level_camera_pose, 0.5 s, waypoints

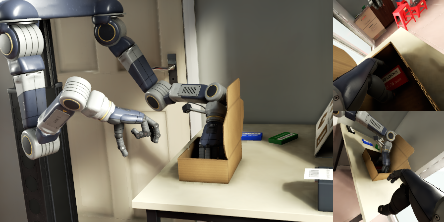R -101 351 1197, 24 97 12, 88 -26 39, 76, tips 15 1 124, 24 93 125, 6 92 125, -10 40 67, -22 39 60. L 98 478 1331, 0 100 0, 32 0 95, 52, tips 15 -13 124, 21 -80 125, 4 -80 125, -12 -81 121, -28 -77 109. Base. Camera 498, -2 21 98, 100 7 0
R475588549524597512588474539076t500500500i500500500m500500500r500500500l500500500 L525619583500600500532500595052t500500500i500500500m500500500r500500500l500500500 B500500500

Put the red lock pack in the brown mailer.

R475588549524597511588474539077 L524619583500600500532500595037t500478496i500512498m500506499r500503500
